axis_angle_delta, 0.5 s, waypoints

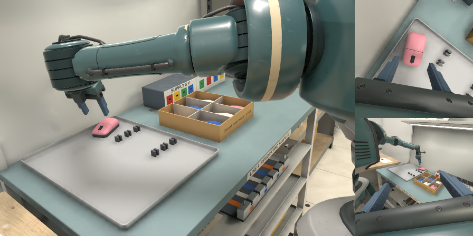R 328 -240 323, 4 100 -7, 93 -1 38, 110. L 477 615 96, 37 -11 -92, -29 -96 0, 63. Base. Camera -413 337 455, 91 2 -41, -1 -100 -7

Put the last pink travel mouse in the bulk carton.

right position: 0.0 0.0 0.0
left position: 3.2 -1.0 -3.3; rotation: 0.13 -0.56 -0.82 1.2
base: 0.0 0.0 0.0
